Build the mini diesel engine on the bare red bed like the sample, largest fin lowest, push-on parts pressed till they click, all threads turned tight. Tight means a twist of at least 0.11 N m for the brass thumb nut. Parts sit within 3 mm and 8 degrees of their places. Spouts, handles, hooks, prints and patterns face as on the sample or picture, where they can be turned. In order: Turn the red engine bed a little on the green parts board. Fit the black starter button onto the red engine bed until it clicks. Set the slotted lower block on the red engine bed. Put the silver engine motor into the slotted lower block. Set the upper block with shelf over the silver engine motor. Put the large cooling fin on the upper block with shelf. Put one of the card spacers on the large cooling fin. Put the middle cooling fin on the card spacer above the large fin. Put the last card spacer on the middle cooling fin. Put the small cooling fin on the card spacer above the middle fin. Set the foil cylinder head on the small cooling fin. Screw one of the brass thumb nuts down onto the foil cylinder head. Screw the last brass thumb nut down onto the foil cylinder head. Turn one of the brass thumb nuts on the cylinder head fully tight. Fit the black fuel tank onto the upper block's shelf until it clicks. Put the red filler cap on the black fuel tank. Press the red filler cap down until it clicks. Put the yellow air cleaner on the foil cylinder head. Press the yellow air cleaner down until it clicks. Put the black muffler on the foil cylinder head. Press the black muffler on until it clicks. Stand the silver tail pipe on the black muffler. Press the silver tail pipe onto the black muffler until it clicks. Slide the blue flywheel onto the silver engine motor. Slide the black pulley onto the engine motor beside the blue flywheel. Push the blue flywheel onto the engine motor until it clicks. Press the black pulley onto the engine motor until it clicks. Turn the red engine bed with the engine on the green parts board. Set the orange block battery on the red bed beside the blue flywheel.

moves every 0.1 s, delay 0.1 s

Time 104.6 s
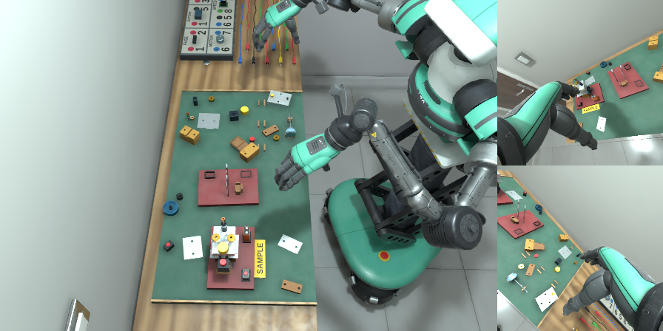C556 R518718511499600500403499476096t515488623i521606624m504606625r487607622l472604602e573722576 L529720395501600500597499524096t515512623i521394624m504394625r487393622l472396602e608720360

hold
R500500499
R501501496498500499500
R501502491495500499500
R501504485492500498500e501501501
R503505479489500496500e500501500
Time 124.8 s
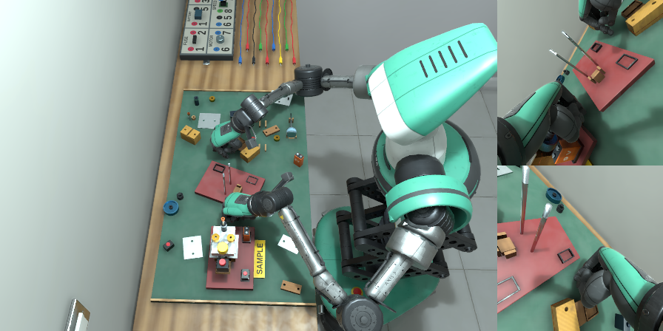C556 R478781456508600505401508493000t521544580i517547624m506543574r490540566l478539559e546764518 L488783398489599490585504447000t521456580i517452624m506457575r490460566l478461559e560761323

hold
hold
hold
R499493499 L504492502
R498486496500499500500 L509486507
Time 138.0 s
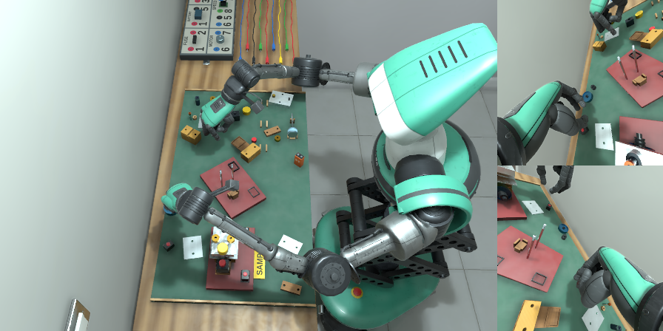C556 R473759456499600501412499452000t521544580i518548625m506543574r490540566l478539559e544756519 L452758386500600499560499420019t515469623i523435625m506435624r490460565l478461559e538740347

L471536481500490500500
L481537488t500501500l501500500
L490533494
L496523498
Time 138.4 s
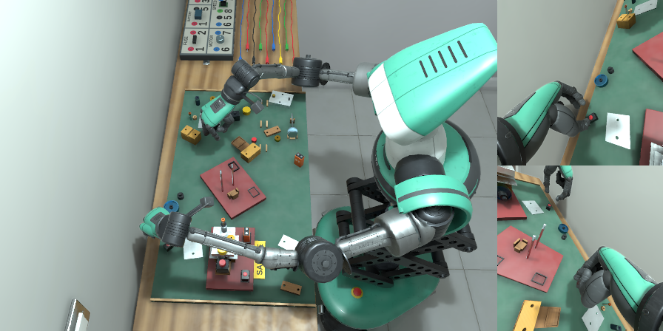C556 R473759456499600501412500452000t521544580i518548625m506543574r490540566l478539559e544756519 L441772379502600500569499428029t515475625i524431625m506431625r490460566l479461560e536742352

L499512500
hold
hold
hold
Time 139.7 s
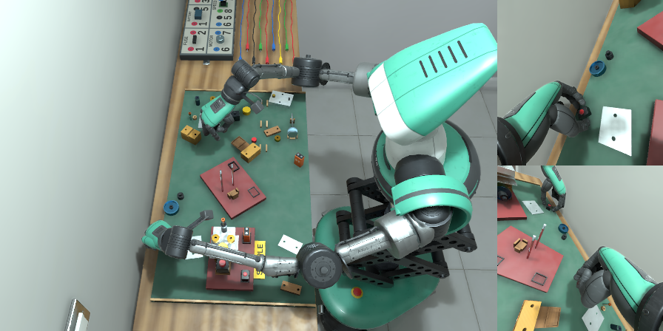C556 R473759456499600500412499452000t521544580i518548625m506543574r490540566l478539559e544756519 L441784379500600499571500430029t515475625i524431625m506431625r490460566l479461560e537749350

hold
Lt500497500i500503500m500502500
Lt500494500i500505500m500504500
Li500505500m500505500
Lt500495500i500505500m500505500
Lt500496500i500505500m500505500
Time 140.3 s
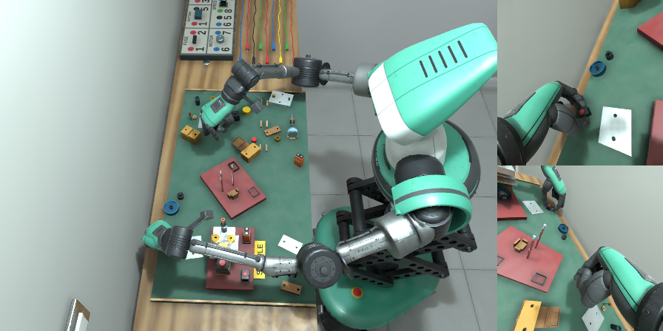C556 R473759456499600500412500452000t521544580i518548625m506543574r490540566l478539559e544756519 L441784379500600499571500430018t515469625i524437625m506436625r490460566l479461560e537749350

Lt500495500i500505500m500505500
Lt500499500i500501500m500501500
Lt501489496i499505498m500504498r500500499l500500499
Lt502478491i498510496m499508495r500500497l500500497
Lt503471488i497514495m499512494
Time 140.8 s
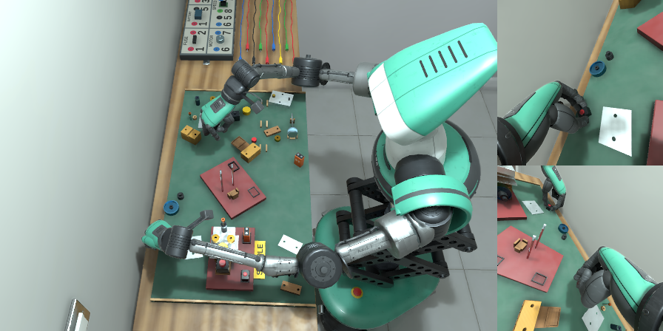C556 R473759456499600500412500452000t521544580i518548625m506543574r490540566l478539559e544756519 L441784379500600499571500430014t515467624i524439625m506438625r490460565l479461559e537749350

Lt503473489r500500497l501500497
Li498514495m500513495r500500497l501499497
hold
Lr500500497l500500498
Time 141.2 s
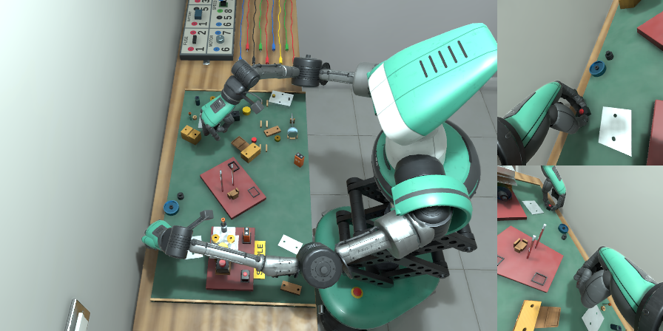C556 R473759456499600500412500452000t521544580i518548625m506543574r490540566l478539559e544756519 L441784379500600499571500430013t515466624i524439625m506438625r490460561l479460555e537749350

Lr500500497l500500498
L501498500
L501494500e500494498
L500489500r500499498l500499498e499492499
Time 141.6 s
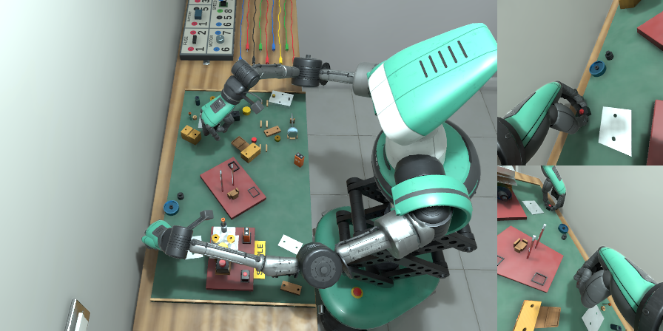C556 R473759456499600500412500452000t521544580i518548625m506543574r490540566l478539559e544756519 L441784379500600499571500430012t515466624i524439625m507438625r490460558l479460553e537748350

L500485500
L501486501
L500493501m499513494r499498499l500499499
L500503500
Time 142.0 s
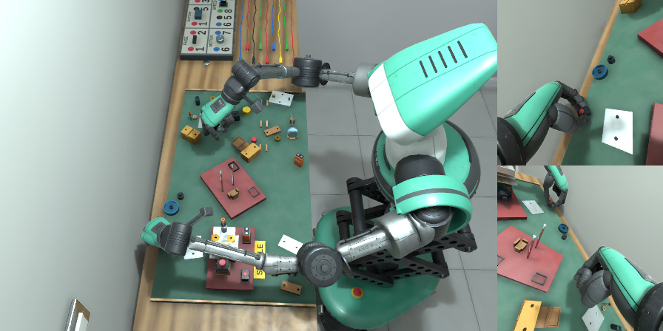C556 R473759456499600500412500452000t521544580i518548625m506543574r490540566l478539559e544756519 L441778379500600499571500430012t515466624i524439625m507438625r490459557l478459551e537745350

L500506500
hold
hold
L501500500
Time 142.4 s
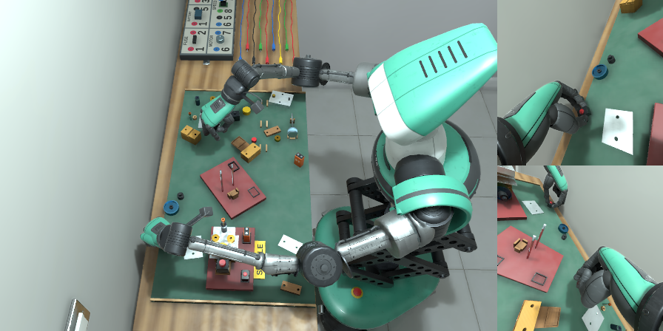C556 R473759456499600500412499452000t521544580i518548625m506543574r490540566l478539559e544756519 L441780379500600499571500430012t515466624i524439625m507438625r490458556l478458551e537746350

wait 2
R501498500 L500498500
R501492500500500501500e502497497 L501491500e500496506
R502482500e504491492 L501481501e501488514
R502473499e505484488 L502472500500500501500e502479519
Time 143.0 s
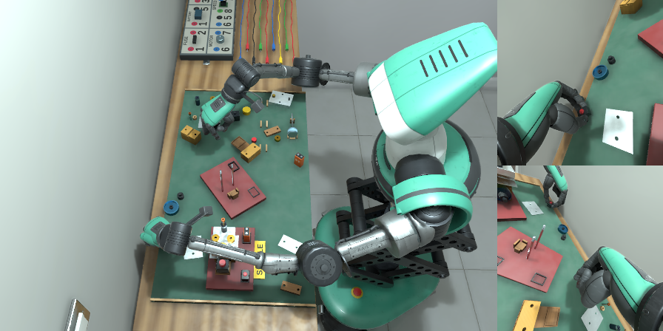C556 R473755456498600500412499452000t521544580i518548625m506543574r490540566l478539559e544754518 L440777379500600500571500430012t515466624i524439625m507438625r490458556l478458551e537744352

R502472500e505481487 L502472500e502472521
R500475500e506481488 L501476500500500500500e502468521
R499483500e507484489 L500484500e502465522
R498491500e507489491 L499493500500500499500e502467521
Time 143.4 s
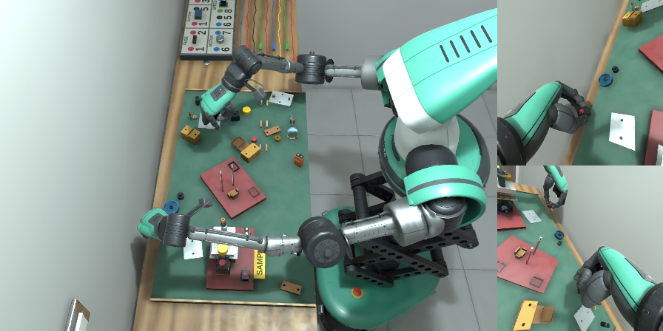C556 R473745456498600500412499452000t521544580i518548625m506543574r490540566l478539559e546746513 L441766378500600500571500430012t515466624i524439625m507438625r490458556l478458551e538731361

R499500500e504498493 L499501501
hold
hold
hold
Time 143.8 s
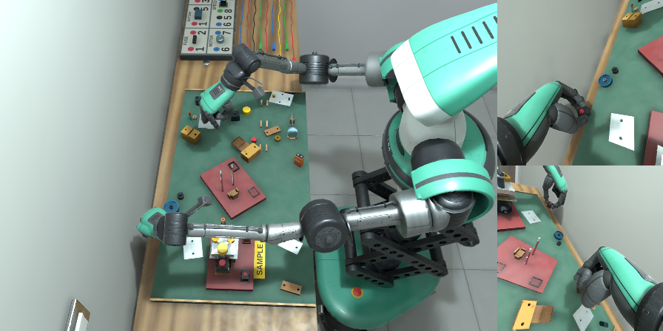C556 R473746456499600501412499452000t521544580i518548625m506543574r490540566l478539559e548746511 L441767379500600500571500430012t515466624i524439625m507438625r490458556l478458551e538727364

hold
L502492500
L504487502500501500500
L509481506500503500500t504474489r500499500
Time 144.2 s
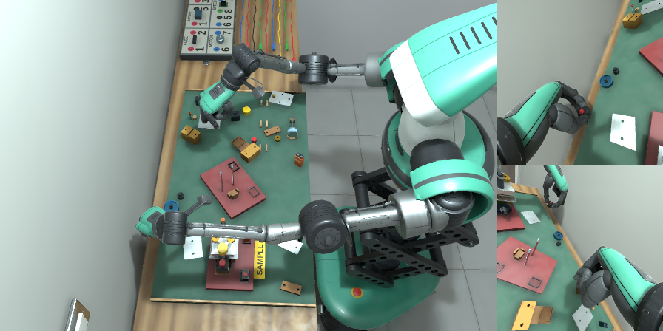C556 R473745456498600500412499452000t521544580i518548625m506543574r490540566l478539559e548746511 L441764379500600500571500430012t515466624i524439625m507438625r490458556l478458551e538727364

L517479511500508500500
L526482517500516500500
L532487522500524500500
L534492524500529499500
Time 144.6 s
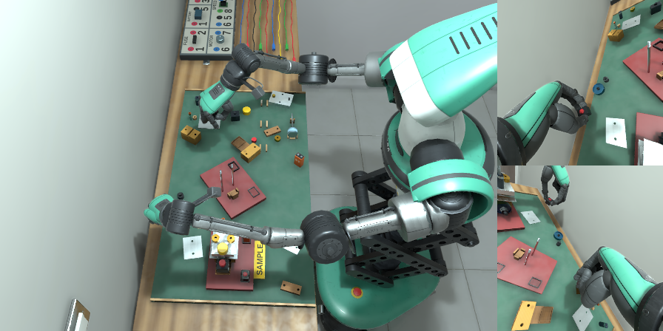C556 R473745456499600501412499452000t521544580i518548625m506543574r490540566l478539559e548746511 L450757385500600500555500417012t516466624i524439625m507438625r490457556l478458551e540734360

R500499500 L534496524500531499500
L533499524500531499500
L533500523500530499500
L533500523500530499500
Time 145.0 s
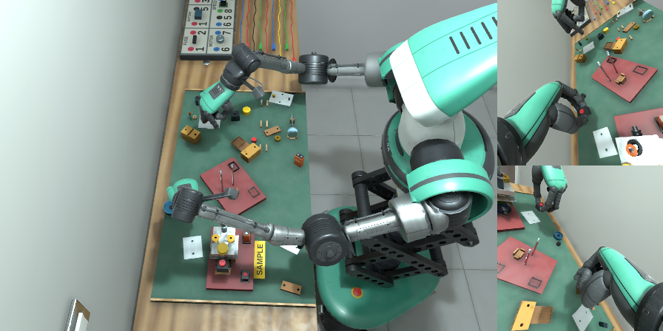C556 R473745456499600501412499452000t521544580i518548625m506543574r490540566l478539559e548746511 L464756395500600499516499401012t516466624i524439625m507438625r490457556l478458551e540738361

L534500523500531499500
L534500524500531499500e500502505
L533500524500531499500e500498499
L533500523501531499500e499494496
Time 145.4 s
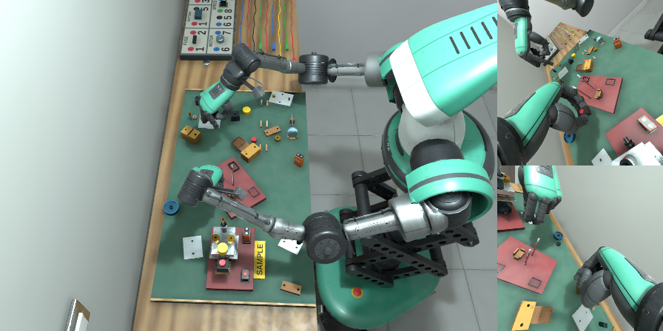C556 R473745456499600500412499452000t521544580i518548625m506543574r490540566l478539559e547746511 L477756404500600499473499404012t516466624i524439625m507438625r490457556l478458551e540739363

L533501523501531499500e499493497
L532502523500530499500e500492498
L532506523500530499500e498492500
L531514522500529499500e499496501
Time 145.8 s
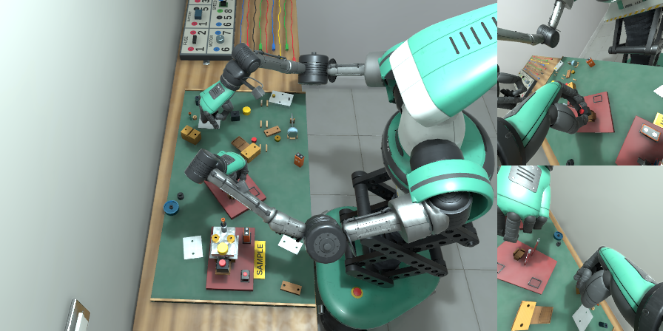C556 R473745456499600501412499452000t521544580i518548625m506543574r490540566l478539559e547746511 L490758414500600499436499424012t516466624i524439625m507438625r490457556l478458551e540736362

L528522520501526499500e500499501
L521531515501518499500e501502497
L514537510501510500500e502504494
L507533504e501506495
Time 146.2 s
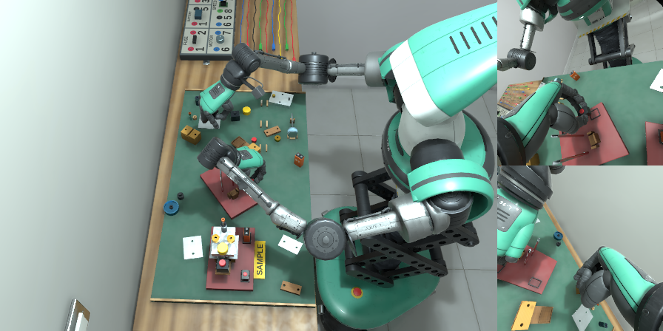C556 R473745456499600500412499452000t521544580i518548625m506543574r490540566l478539559e547746511 L500770420500600499417500444012t516466624i524439625m507438625r490457556l478458551e540737360

L502523502
L500513500500500499500
hold
hold
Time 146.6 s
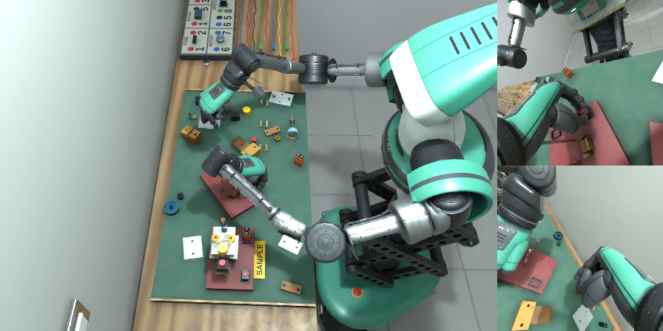C556 R473745456499600501412499452000t521544580i518548625m506543574r490540566l478539559e547746511 L500776420501600499417500445012t516466624i524439625m507439625r490457556l478458551e541739360

hold
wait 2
L501502501501500508500
L502504501502500515500
L503505500503499516500
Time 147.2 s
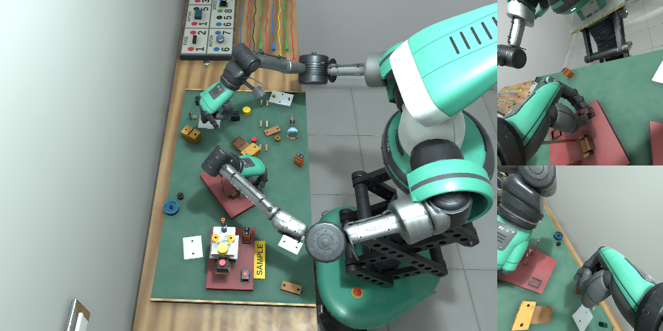C556 R473745456499600500412499452000t521544580i518548625m506543574r490540566l478539559e547746511 L500777421494600500417495445012t516466624i524439625m507439625r490457556l478458551e542740356

L504504499502499512500
L502502500501500506500
L501501501
L501501500
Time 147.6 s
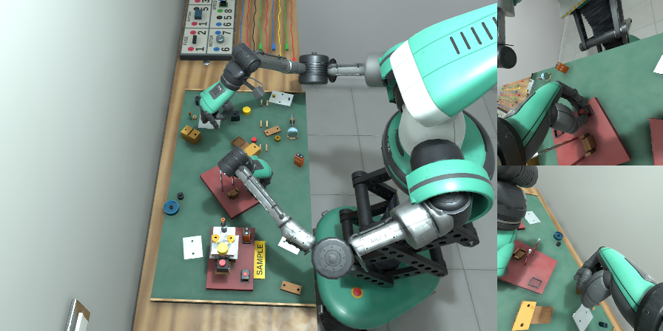C556 R473745456498600501412499452000t521544580i518548625m506543574r490540566l478539559e548746511 L500778421480598502419485444012t516466624i524439625m507439625r490457556l478458551e544742351

L504500500
L505499499t504475490i497515494m498514493
L504499499
L502500499500500499500
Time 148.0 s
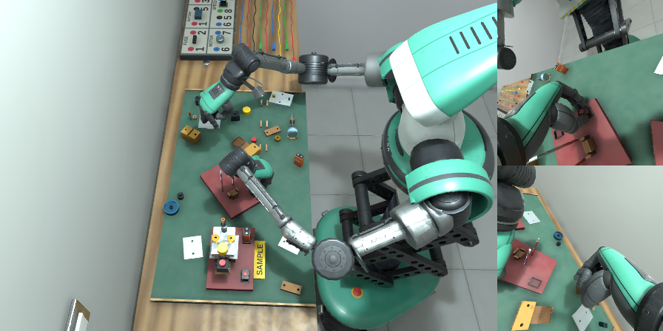C556 R473745456499600500412499452000t521544580i518548625m506543574r490540566l478539559e547746511 L502778421480598503419485444012t516466624i524439625m506439625r490457556l478458551e545742350

L502500500500500498500m500512494
L500500500499500495500
L499500500499500491500
L499501500499500490500
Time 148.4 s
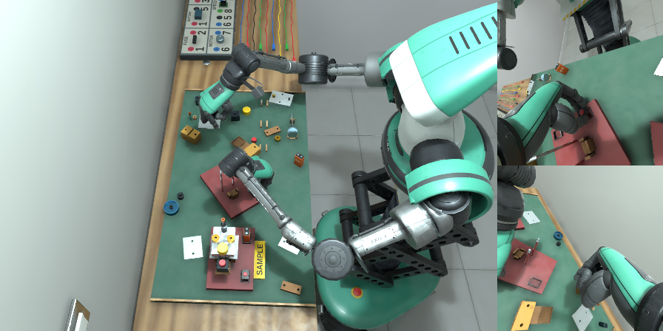C556 R473745456499600501412499452000t521544580i518548625m506543574r490540566l478539559e547746511 L501778421484599502418488444012t516467624i524440625m506440624r490457556l478458551e544742353

L499501500499500490500
L499500500499500491500
L499500500499500493500
L499501501499501495500
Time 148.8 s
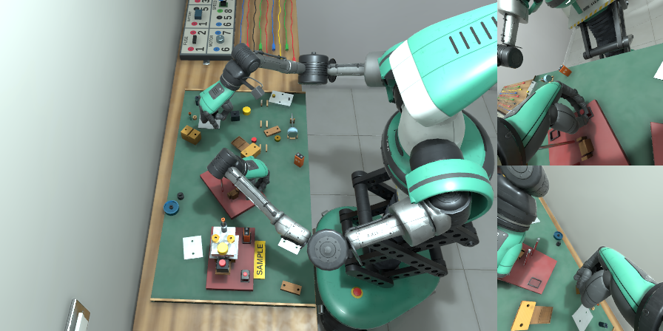C556 R473745456499600501412499452000t521544580i518548625m506543574r490540566l478539559e547746511 L501779421497600501417498444012t516467624i524440625m507440624r490457556l478458551e542741358

L499501500
hold
hold
hold
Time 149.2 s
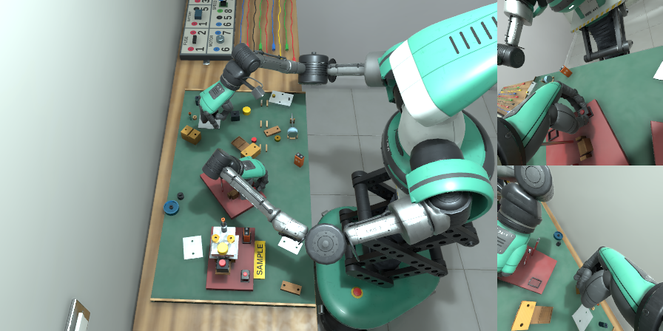C556 R473745456499600500412499452000t521544580i518548625m506543574r490540566l478539559e548746511 L500779421500600501417501445012t516467624i524440625m507440624r490457556l478458551e541741360

Lt506460479i496520491m499518491l500500501
Lt508449466i495527486m498524486
Lt508449465i495528486
Lt509448464i496529485m495526485
Li495529485l501500500
